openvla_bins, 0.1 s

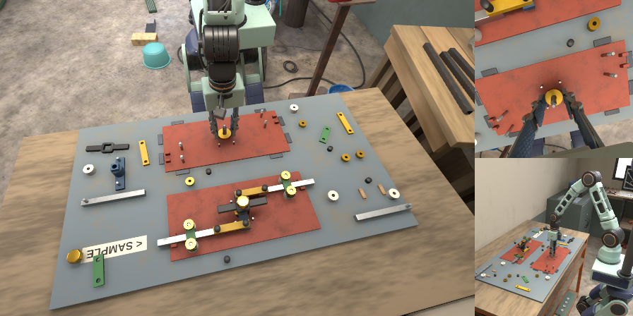R -39 -83 703, -2 51 86, -98 18 -13, 39. Base. Camera 615, 2 -52 -85

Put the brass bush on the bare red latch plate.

128 131 132 128 128 128 50 128 128 128
